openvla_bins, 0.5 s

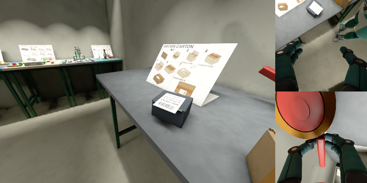R 605 -20 361, 18 46 87, -89 44 -5, 16, tips 0 -17 145, 12 16 146, -12 16 146. L -243 -239 143, 40 81 42, -2 47 -88, 104, tips 0 62 146, 12 -59 147, -12 -60 147. Base. Head 2 25. Camera 257, 0 -90 -43

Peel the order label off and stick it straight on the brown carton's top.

80 167 143 53 67 135 2 128 128 128 128 128 128 128 128 128 128 128 128 128 128 128 211 128 128 128 128 128 128 128 128 128 128 128 128 128 128
